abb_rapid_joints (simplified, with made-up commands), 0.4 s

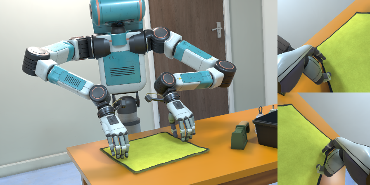R joints 97 27 -115 93 -128 41 -117, 605 -21 29, 0 0 -100, 90 44 0, 45, tips 15 18 122, 21 78 123, 4 77 123, -13 78 120, -28 80 107. L joints 51 50 -64 122 24 -94 86, 500 203 30, 0 0 -100, -90 -43 0, 45, tips 15 -18 122, 21 -77 123, 4 -77 123, -12 -78 119, -28 -79 107. Torso joints 314. Camera 1951 50 507, -98 1 -20, 3 99 -10
T_ROB_R: MoveAbsJ [96.7,27.3,-115.5,93.0,-128.0,40.7,-117.1], v10, fine, tool0;
T_ROB_R: g_MoveTo 44.8;
T_ROB_R: Set_thumb [15.3,17.6,121.9];
T_ROB_R: Set_index [20.7,77.5,122.9];
T_ROB_R: Set_middle [3.6,77.3,122.8];
T_ROB_R: Set_ring [-12.8,78.2,119.5];
T_ROB_R: Set_little [-27.6,79.5,106.9];
T_ROB_L: MoveAbsJ [51.3,50.2,-63.5,121.7,24.3,-93.8,86.2], v10, fine, tool0;
T_ROB_L: g_MoveTo 44.7;
T_ROB_L: Set_thumb [14.8,-17.7,121.8];
T_ROB_L: Set_index [20.8,-77.4,122.9];
T_ROB_L: Set_middle [4.1,-77.3,122.6];
T_ROB_L: Set_ring [-12.4,-77.9,119.0];
T_ROB_L: Set_little [-27.9,-79.5,106.9];
Set_torso [313.9];

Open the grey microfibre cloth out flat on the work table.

T_ROB_R: MoveAbsJ [95.1,26.7,-115.5,91.7,-129.6,40.3,-116.1], v40, fine, tool0;
T_ROB_R: g_MoveTo 44.7;
T_ROB_R: Set_thumb [15.2,17.7,121.9];
T_ROB_R: Set_index [20.9,78.3,123.0];
T_ROB_R: Set_middle [3.6,77.2,122.8];
T_ROB_R: Set_little [-27.6,79.7,107.0];
T_ROB_L: MoveAbsJ [50.1,50.0,-64.1,120.5,22.8,-92.1,86.4], v40, fine, tool0;
T_ROB_L: Set_thumb [14.9,-17.2,122.0];
T_ROB_L: Set_little [-28.5,-79.0,107.0];
